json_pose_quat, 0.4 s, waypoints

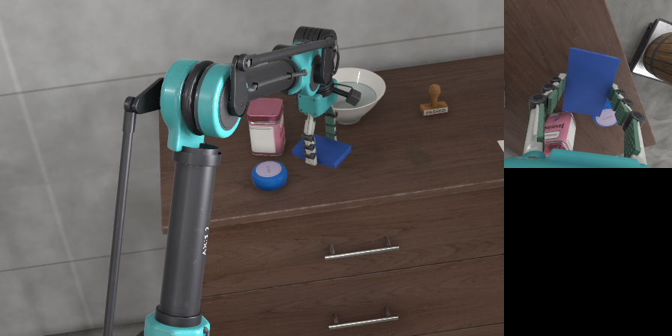R 877 142 86, 1 0 -100, -100 -7 -1, 72. Camera -319 -766 1174, 58 55 -60, 63 -77 -10
{"arm": {"position": [0.877, 0.142, 0.086], "rotation": [0.002, -0.732, 0.681, -0.003], "gripper": 0.072}}

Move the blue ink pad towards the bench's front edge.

{"arm": {"position": [0.756, 0.252, 0.111], "rotation": [0.000, -0.861, 0.509, 0.003], "gripper": 0.062}}
